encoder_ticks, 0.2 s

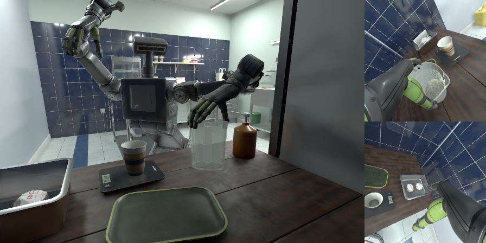R joints 137 10 -87 72 -82 98 -117, 454 10 1172, 0 0 -100, 100 0 0, 96, tips 15 -12 123, 21 106 124, 4 106 125, -13 107 122, -28 104 102. L joints -15 98 26 86 131 -74 -52, 426 447 939, 7 -10 -99, -63 76 -12, 96, tips 16 9 122, 21 -118 116, 4 -115 120, -13 -112 119, -28 -109 99. Torso joints 254. Camera 1011 562 1087, -92 -33 -22, -34 94 0
3606,2166,1064,2871,1113,3162,714,96,15,-12,123,21,106,124,4,106,125,-13,107,122,-28,104,102,1883,3159,2349,3031,3538,1206,1460,96,16,9,122,21,-118,116,4,-115,120,-13,-112,119,-28,-109,99,254

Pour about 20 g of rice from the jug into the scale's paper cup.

3606,2167,1064,2871,1113,3162,714,96,15,-12,123,21,106,124,4,106,125,-13,107,122,-28,104,102,1863,3181,2357,3131,3531,1347,1477,96,14,-28,123,20,-97,123,5,-97,123,-12,-108,120,-28,-110,98,254
